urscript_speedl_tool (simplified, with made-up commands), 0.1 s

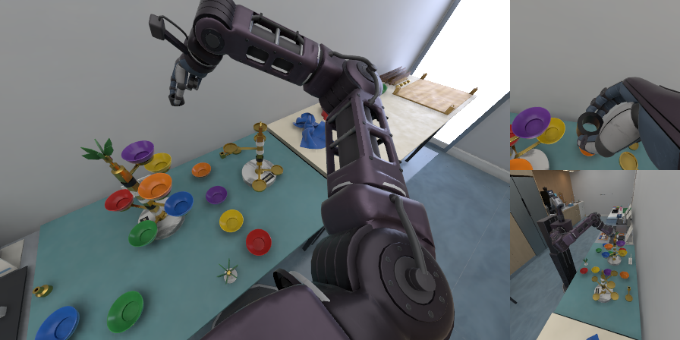R -192 199 407, -49 85 -19, -36 1 93, 27, tips 13 19 104, 20 58 105, 5 59 105, -8 36 47, -18 35 43. Base. Head -36 49. Camera 658, 0 76 65, 100 0 0

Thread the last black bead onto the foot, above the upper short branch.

speedl(in_tool([-0.184, 0.031, -0.026, 0.10, 0.00, -0.14]), a=5)
rq_move(215)
set_thumb([0.000, 0.000, 0.000])
set_index([0.000, 0.000, 0.000])
set_middle([0.000, 0.000, 0.000])
set_ring([0.000, 0.000, 0.000])
set_little([0.000, 0.000, 0.000])
set_base([0.000, 0.000, 0.00])
set_head([0.00, 0.00])
